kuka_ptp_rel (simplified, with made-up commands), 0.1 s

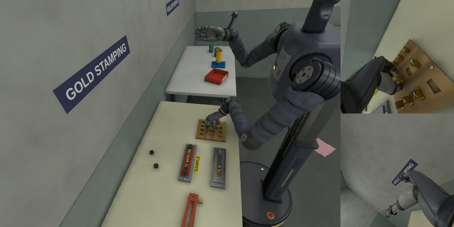R joints 24 39 -9 140 58 -33 95, 433 -83 1457, 5 98 17, 98 -9 20, 96, tips 15 -12 123, 21 106 124, 4 106 125, -13 107 122, -28 104 102. L joints 25 6 -80 90 -15 -97 68, 390 -14 882, 0 34 -94, -100 2 0, 16, tips 15 -25 125, 15 -68 125, 7 -44 75, -10 -40 66, -22 -39 60. Torso joints 892. Base. Camera 396 820 1726, 23 -73 -65, -97 -23 -9

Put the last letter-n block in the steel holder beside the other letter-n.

R: PTP_REL {A1 -0.04, A2 0.05, A3 0.03, A4 -0.01, A5 0.07, A6 0.06, A7 -0.03}
L: GRIP(8.0)
